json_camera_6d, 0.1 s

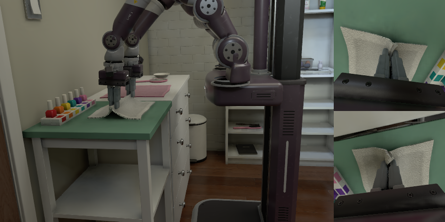R -150 -72 1260, -2 96 27, 98 7 -16, 7. L -186 -22 1076, -3 96 27, -98 -8 16, 8. Base. Camera 1086, -4 -97 -25
{"right": {"position": [-0.150, -0.072, 1.260], "rotation": [0.175, -0.261, 0.949, 0.984, 0.066, -0.163], "gripper": 0.007}, "left": {"position": [-0.186, -0.022, 1.076], "rotation": [-0.172, 0.260, -0.950, -0.985, -0.076, 0.157], "gripper": 0.008}, "base": [0.000, 0.000, 0.000]}

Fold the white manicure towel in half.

{"right": {"position": [-0.161, -0.107, 1.234], "rotation": [0.175, -0.262, 0.949, 0.980, 0.141, -0.142], "gripper": 0.004}, "left": {"position": [-0.197, -0.058, 1.049], "rotation": [-0.172, 0.260, -0.950, -0.980, -0.144, 0.138], "gripper": 0.007}, "base": [0.000, 0.000, 0.000]}
